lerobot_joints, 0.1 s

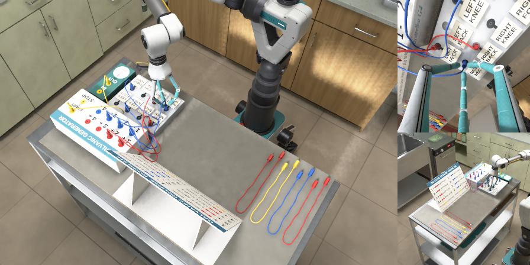R joints 120 50 -105 122 104 -78 -118, 539 -149 93, 5 13 -99, -99 -11 -7, 21, tips 0 -17 200, 15 8 199, -15 8 199. Torso joints 274. Base. Camera 1078 501 1157, -41 -36 -84, -67 74 1
{"j1.pos": 119.6, "j2.pos": 50.2, "j3.pos": -104.6, "j4.pos": 121.9, "j5.pos": 104.1, "j6.pos": -77.8, "j7.pos": -117.5, "grip.pos": 12, "thumb_x.pos": 0.0, "thumb_y.pos": -16.8, "thumb_z.pos": 199.5, "index_x.pos": 14.8, "index_y.pos": 8.4, "index_z.pos": 199.0, "middle_x.pos": -14.8, "middle_y.pos": 8.4, "middle_z.pos": 199.3, "t1.pos": 273.7, "forward.pos": 0.0, "left.pos": 0.0, "turn_left.pos": 0.0}

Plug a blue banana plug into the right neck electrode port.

{"j1.pos": 119.5, "j2.pos": 50.2, "j3.pos": -104.7, "j4.pos": 122.0, "j5.pos": 104.0, "j6.pos": -77.7, "j7.pos": -117.4, "grip.pos": 9, "thumb_x.pos": 0.0, "thumb_y.pos": -12.8, "thumb_z.pos": 199.6, "index_x.pos": 11.9, "index_y.pos": 6.5, "index_z.pos": 199.0, "middle_x.pos": -10.8, "middle_y.pos": 6.4, "middle_z.pos": 199.2, "t1.pos": 273.8, "forward.pos": -0.1, "left.pos": 0.0, "turn_left.pos": 0.0}
